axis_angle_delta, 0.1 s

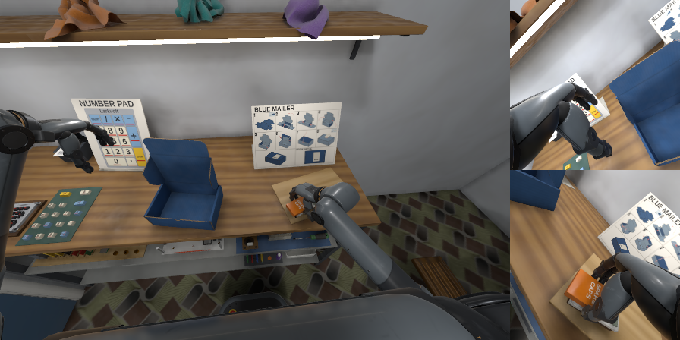R 446 -217 914, 2 0 -100, 93 38 2, 49, tips 16 11 123, 26 77 125, 6 77 125, -13 42 57. L 498 382 1199, 7 1 -100, -100 6 -7, 78, tips 16 0 124, 28 -94 125, 6 -94 125, -13 -40 67. Base. Head -6 49. Camera 127 -8 1518, 65 -7 -76, -10 -100 0

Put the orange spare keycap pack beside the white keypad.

right position: 0.0 0.0 0.0; rotation: 0.51 -0.84 0.18 0.1; gripper: 3.5; thumb: 0.0 0.4 0.0; index: 0.0 -0.2 0.0; middle: 0.0 -0.2 0.0; ring: 0.0 -0.1 0.0
left position: 0.0 0.0 0.0; gripper: 7.8; thumb: 0.0 0.0 0.0; index: 0.0 0.0 0.0; middle: 0.0 0.0 0.0; ring: 0.0 0.0 0.0
base: 0.0 0.0 0.0
head: -0.1 0.0
